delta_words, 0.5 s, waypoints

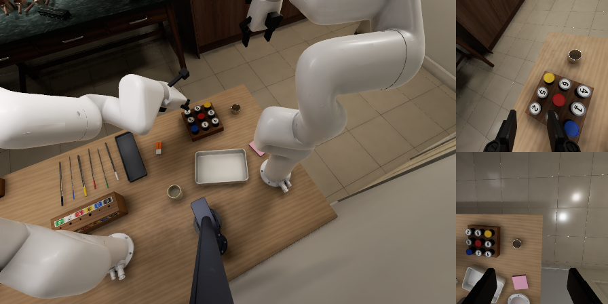R 105 480 692, -15 99 5, 88 11 46, 89. L -183 600 517, 23 79 57, 76 23 -61, 42. Camera 1587, 0 90 43, 100 0 0

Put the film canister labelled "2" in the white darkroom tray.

L left 2 down 94 away 28 tipaway 3 ccw 16 tipright 16
